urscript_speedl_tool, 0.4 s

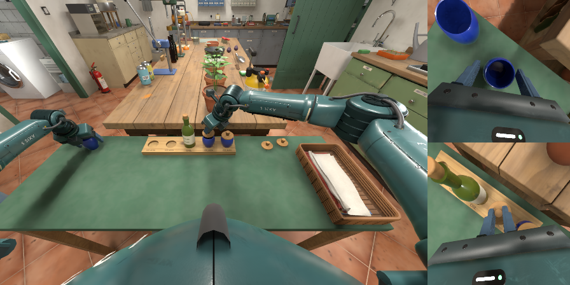R -22 388 466, -37 86 34, 67 -1 74, 17. L -573 465 468, -15 91 39, 93 -1 38, 78. Base. Head 0 45. Camera 1298, 0 71 71, 100 0 0

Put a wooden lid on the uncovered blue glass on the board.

speedl(in_tool([-0.003, 0.000, 0.006, 0.00, 0.00, 0.00]), a=5) # right
rq_move(222) # right
speedl(in_tool([0.000, 0.000, 0.000, 0.00, 0.00, 0.00]), a=5) # left
rq_move(74) # left
set_base([0.000, 0.000, 0.000])
set_head([0.00, 0.00])
